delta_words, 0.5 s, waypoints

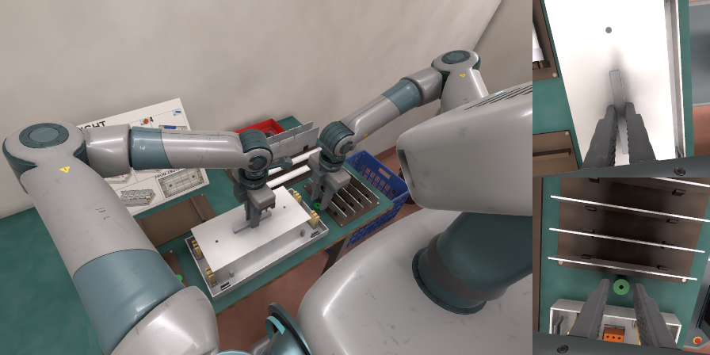R 196 700 548, 0 100 0, 53 0 -85, 35. L -16 640 429, -1 100 0, 54 1 -84, 13. Base. Camera 734, 2 73 68, 100 -3 0

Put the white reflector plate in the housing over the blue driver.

R right 0 L right 18 down 18 near 4 tipaway 0 close 7 B500500500
